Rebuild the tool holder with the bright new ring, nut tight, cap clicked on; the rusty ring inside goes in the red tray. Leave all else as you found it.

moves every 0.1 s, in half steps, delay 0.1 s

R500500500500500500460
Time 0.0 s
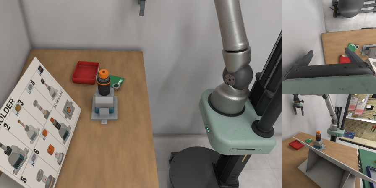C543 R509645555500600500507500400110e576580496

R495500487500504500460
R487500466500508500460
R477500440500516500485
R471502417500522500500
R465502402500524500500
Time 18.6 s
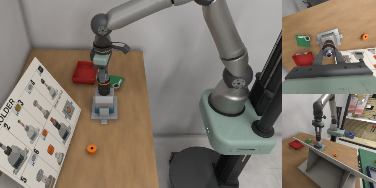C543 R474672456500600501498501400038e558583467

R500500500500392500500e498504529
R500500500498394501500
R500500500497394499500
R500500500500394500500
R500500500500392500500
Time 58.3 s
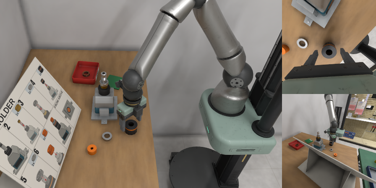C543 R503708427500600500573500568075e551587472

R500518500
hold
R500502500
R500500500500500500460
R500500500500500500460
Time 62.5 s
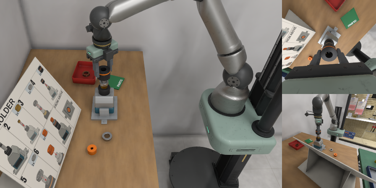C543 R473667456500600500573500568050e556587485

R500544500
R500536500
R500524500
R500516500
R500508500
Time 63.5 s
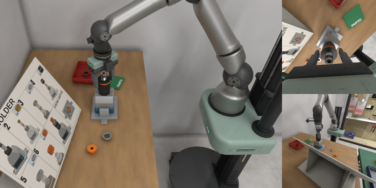C543 R473679456500600500573500568065e553589486

hold
R500488500
R500466500
R500444500
R500426500
R502432482500500500497
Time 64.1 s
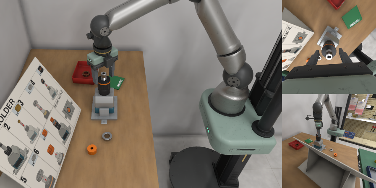C543 R473672456500600500573500568065e555588485

R507456450500500500497
R510494426
R512538418
R510568419
R511582423
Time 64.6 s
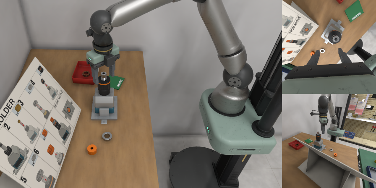C543 R476666442500600500573500568062e555586479

R511586427
R509590434
R507592440
R507596446e454540479
R505592457
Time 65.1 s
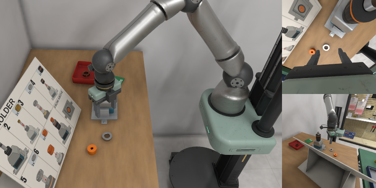C543 R479690423500600500574500568062e544593471

R505578474
R503556486
R500534496
R500518500
hold
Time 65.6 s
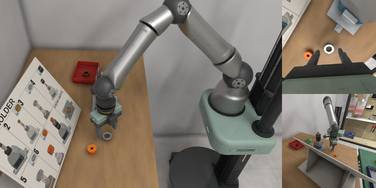C543 R480708416500600500573500568062e536601467

hold
hold
R500516500
R500530500
R500530500
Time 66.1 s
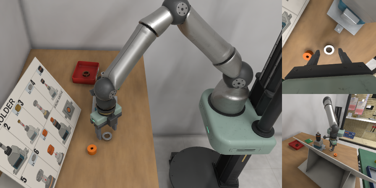C543 R480710416500600500573500568062e535602467

R502520499
hold
hold
R500500500500500500460
R500500500500500500460
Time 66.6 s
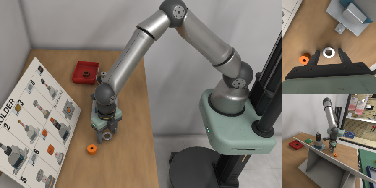C543 R480715416500600500573500568062e534604466

R500500500500500500460
R500500500500500500490
R500500500500500500490
R500500500500500500490
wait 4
R500480500
R498456501
R497426510
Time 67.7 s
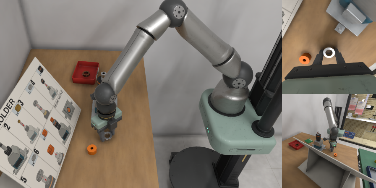C543 R480714416500600500573500568038e534603467

R496406519
R496396534
R494400547
R492404557
R492410563
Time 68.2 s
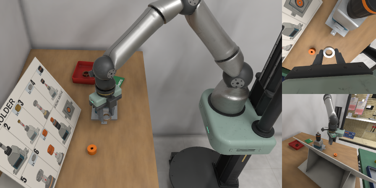C543 R479689423499600500573501568038e545592472

R489416573
R489420577
R488428582
R490440585e525492531
R491468576
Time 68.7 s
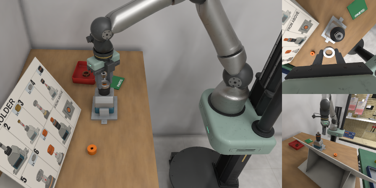C543 R475666443500600500573500568038e556586479

R492496559
R494506530
hold
hold
R500500500
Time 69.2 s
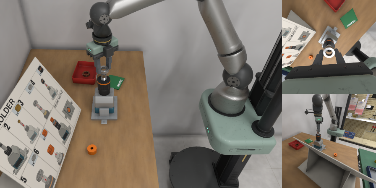C543 R474662456500600500573500568038e558586484

hold
R500508500
R500516500
R500520500
R500522500
R500526500
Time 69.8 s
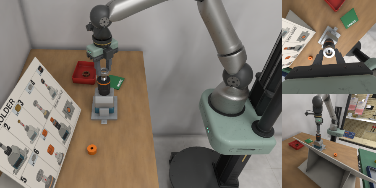C543 R474665456500600500573500568038e557586484

R500526500
R500522500
R500516500
hold
hold
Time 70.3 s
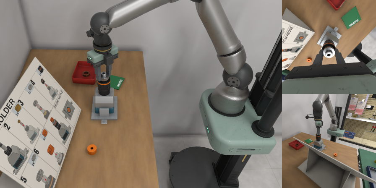C543 R474672456500600500573500568038e555588485

R500502500500546500500
R500502500500592500500
R500502500500606500500
R500502500500606500500
R500502500500606500500
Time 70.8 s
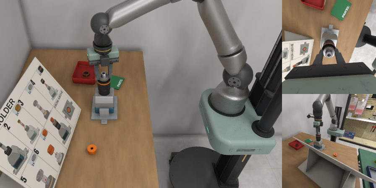C543 R474672456500600500598500520038e556586480

R500502500500608500500
R500502500500608500500
R500502500500608500500e499496481
R500502500502608499500
R500502500500606500500
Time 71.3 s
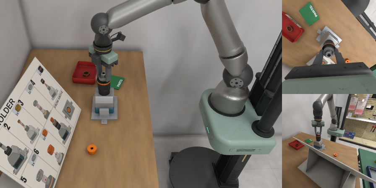C543 R474672456499600500568500427038e557583473

R500502500500606500500
R500502500500608500500
R500502500500608500500
R500502500499608498500
R500502500500606500500
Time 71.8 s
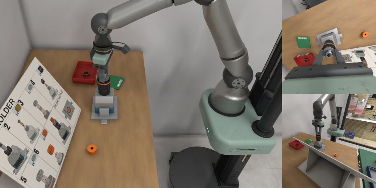C543 R474672456500600500473500404038e558582467

R500502500500606500500
R500502500500608500500
R500502500500608500500
R500502500499606498500
R500502500499608498500e498502488
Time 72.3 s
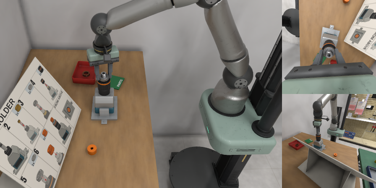C543 R474672456500600500404500473038e558582461

R500502500500608500500
R500502500502606499500
R500502500501606497500
R500502500500604500500
R500502500500586500500
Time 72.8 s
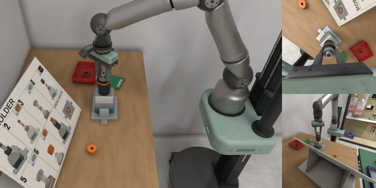C543 R474672456500600500427500568038e558582456

R500502500500562500500
R500502500500534500500
hold
hold
R500502500500500500510
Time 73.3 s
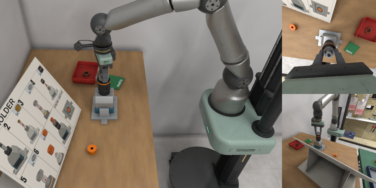C543 R474672456500600500468500595038e558582453

hold
hold
hold
R500500500500492500500
R500500500500456500500
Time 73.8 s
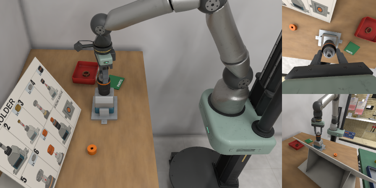C543 R474672456500600500468500595048e558582453

R500500500500418500500
R500498500500400500500
R500498500500396500500
R500500500499398498500
R501500502499398498500
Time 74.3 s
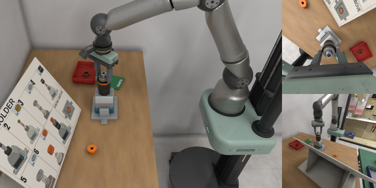C543 R474672456500600500413500550048e558582457

R500500500498398501500e499500526
R500500500498396501500
R500500500500396500500
R500500500500398500500
R500500500500398500500
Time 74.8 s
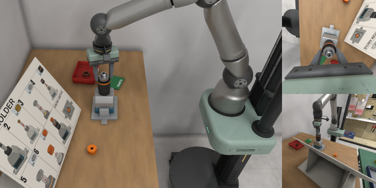C543 R474672456500600500410500456048e558582462

R500500500500398500500
R500500500500398500500
R501500502500398500500
R500500500500398500500
R500500500500398500500e496504529
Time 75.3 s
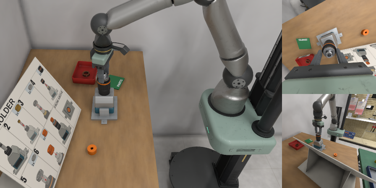C543 R474672456500600500487500401048e558583467

R500500500500398500500
R498500501500396500500
R499500498500396500500
R500500500500398500500
R501500502500398500500
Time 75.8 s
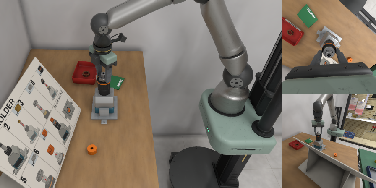C543 R473672456499600500575501434048e557584474

R500500500500398500500
R500500500500398500500
R500500500500404500500
R500500500500440500500
hold
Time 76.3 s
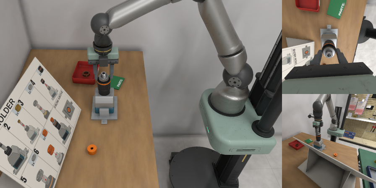C543 R474672456499600500597500524048e556586481

R499500498500498500500
R500500500500500500460
R500500500500500500460
R500500500500500500462
hold
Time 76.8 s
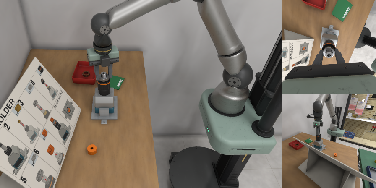C543 R474672456500600500595500532038e556586481

R500500500500508500500
R500500500500546500500
R500500500500586500500
R500500500500604500500e503494480
R500500500500608500500
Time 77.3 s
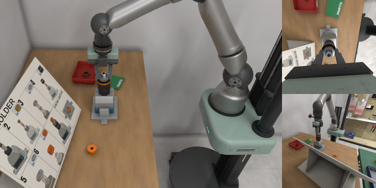C543 R474672456500600500600500499038e557585478

R500500500500606500500
R500500500500606500500
R500500500500608500500
R500500500500608500500
R500500500500606500500
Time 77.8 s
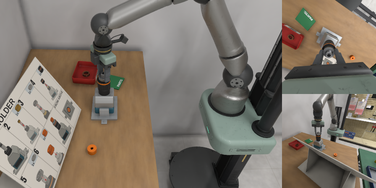C543 R474672456500600500551500414038e557583472

R500500500500606500500
R500500500500608500500
R500500500500608500500
R500500500500608500500
R500500500500606500500
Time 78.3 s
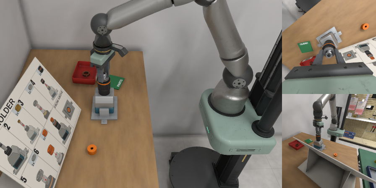C543 R474672456500600500453500412038e558582465

R500500500500606500500e499500487
R500500500500606500500
R500500500500608500500
R500500500500608500500
R500500500500608500500
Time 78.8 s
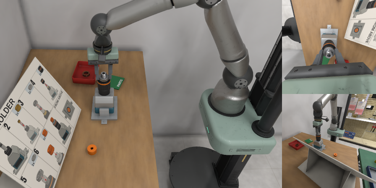C543 R474672456500600500400500493038e558582460

R500500500499606498500
R500500500499606498500
R500500500500604500500
R500500500500586500500
R500500500499562498500
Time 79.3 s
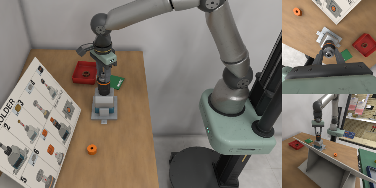C543 R474672456500600500442500581038e558582455

R500500500499534498500
hold
hold
R500500500500500500510
hold
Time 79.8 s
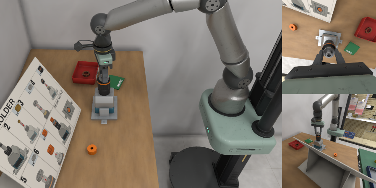C543 R474672456500600500468500595038e558582453

R500500500499492498500
R500500500499456498500
R501500502500418500500
R502500499500400500500
R500500500500398500500
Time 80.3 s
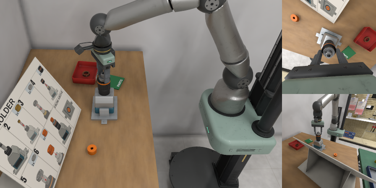C543 R473672456500600500439500580048e558582455

R500500500500398500500e499498526
R500500500498396501500
R500500500498396501500
R500500500500398500500
R500500500500398500500
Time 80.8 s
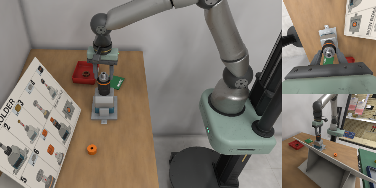C543 R474672456500600500400500493048e558582461

R500500500500398500500
R500500500500398500500
R500500500500398500500
R500502500500398500500
R500500500500396500500
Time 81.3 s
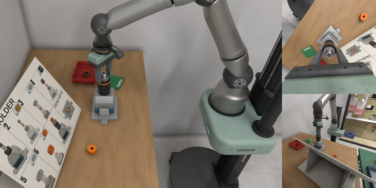C543 R474672456500600500450500414048e558582465

R500500500500396500500
R498500501500398500500e497506527
R500500500500398500500
R500500500500398500500
R502500499500398500500
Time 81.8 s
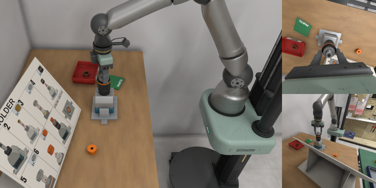C543 R473672456499600500544500410048e557583472

R500500500500398500500
R500500500500398500500
R500500500500398500500
R500500500500396500500e495510532
R500500500500404500500
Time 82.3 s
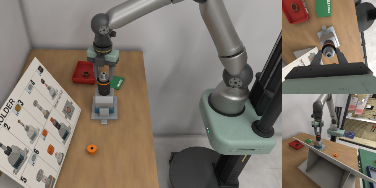C543 R474672456500600500599500486048e557585478

R498500501500442500500
R500500500500480500500
hold
R500500500500500500460
R500500500500500500460
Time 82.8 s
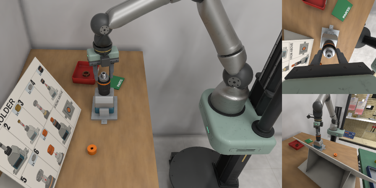C543 R474672456500600500595500533048e556586482

R500500500500502500460
R500500500500502500490
R500500500500508500490
R500500500500544500490
R500500500500586500500
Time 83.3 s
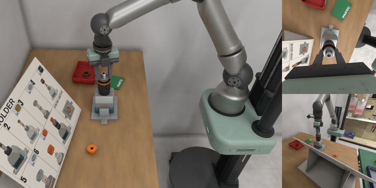C543 R474672456500600500595500530038e556586482

R500500500500604500500
R500500500500606500500
R500500500500608500500
R500500500500608500500
R500500500500606500500
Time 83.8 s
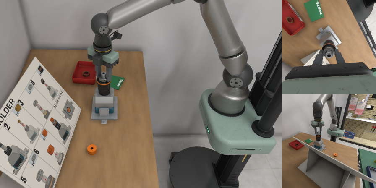C543 R474672456500600500581500441038e557584474

R500500500502606499500
R500500500502608499500
R498500501500608500500e499498485
R498500501500606500500
R498500501500606500500
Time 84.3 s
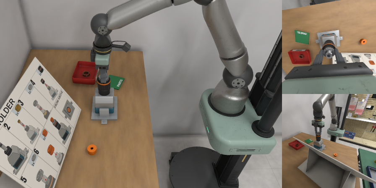C543 R474672456500600500492500400038e558583468

R498500501500608500500
R498500501500608500500
R500500500502606499500
R500500500502606499500
R501500502502608499500
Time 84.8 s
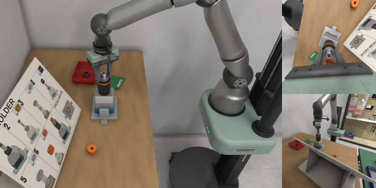C543 R474672456500600500411500454038e558582462

R501500502500608500500
R501500502500608500500
R501500502499608498500
R500500500499606498500
R500500500501602497500e499502485
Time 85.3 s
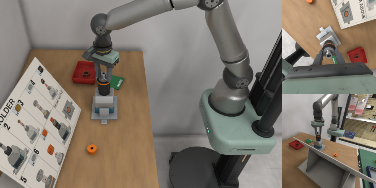C543 R474672456500600500415500553038e558582456

R500500500501586497500
R500500500500562500500
R500500500500534500500
hold
hold
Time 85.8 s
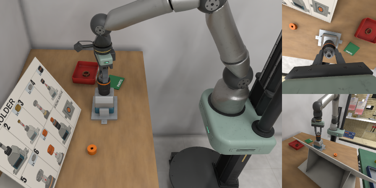C543 R473672456500600500467500595038e558582453

R500500500500500500510
hold
hold
hold
R500500500500492500500
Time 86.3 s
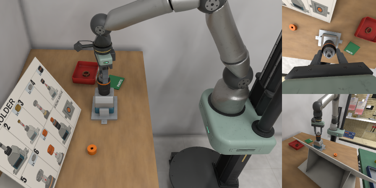C543 R473672456500600500468500595048e558582453

R500500500500456500500
R500500500500418500500
R501500502500400500500
R501500502500398500500
R500500500500398500500
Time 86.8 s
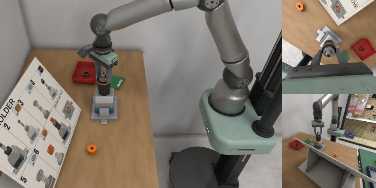C543 R474672456500600500419500558048e558582456

R500500500500398500500
R500500500499396498500
R500500500499396498500
R500502500500398500500
R502500499498398501500e501502525
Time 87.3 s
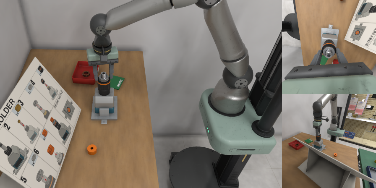C543 R473672456500600501406501465048e558582461

R500500500500398500500
R498500501500398500500
R499500498500396500500
R501500502500398500500
R500500500500398500500
